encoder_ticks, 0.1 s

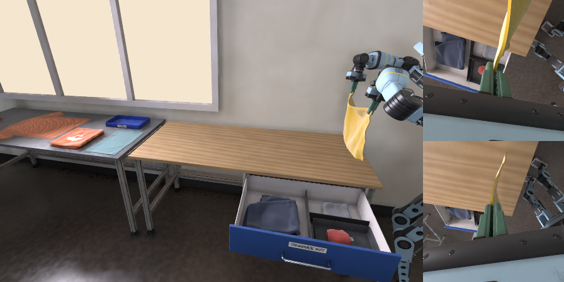R joints 146 45 -115 84 129 -85 89, 516 -257 592, 2 31 -95, -82 -54 -20, 3. L joints 130 32 -81 114 105 -104 11, 400 121 583, 19 6 -98, -93 -29 -20, 3. Torso joints 473. Base. Camera 455 1591 1031, 49 -76 -44, -85 -53 -3
3705,2565,745,3003,3517,1076,3066,3,3531,2413,1132,3340,3243,867,2171,3,473,0,0,2048

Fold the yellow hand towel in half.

3646,2590,872,3015,3450,1027,3114,1,3506,2404,1185,3343,3228,826,2186,0,462,0,0,2048
